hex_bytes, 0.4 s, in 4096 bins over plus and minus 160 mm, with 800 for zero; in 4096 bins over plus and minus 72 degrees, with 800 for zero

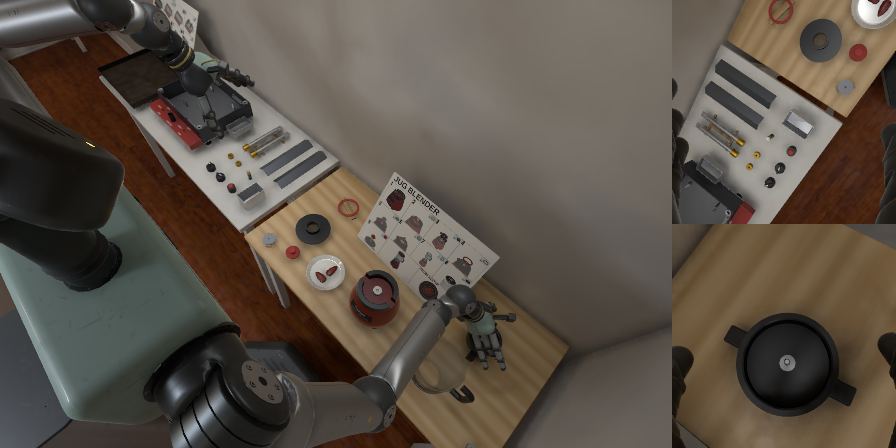R 465 1010 270, 63 76 -14, -21 -1 -98, 123, tips 0 -71 145, 23 103 129, 0 70 147, -23 103 129. L -257 548 692, 40 90 16, -32 30 -90, 126, tips 0 76 145, 23 -74 147, 0 -74 147, -23 -74 147. Base. Camera 1131, 0 84 54, 100 0 0

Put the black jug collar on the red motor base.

782800896800800800044800800800800800800800800800800800800800800800800800800000800800800800800800800800800800800800800800800
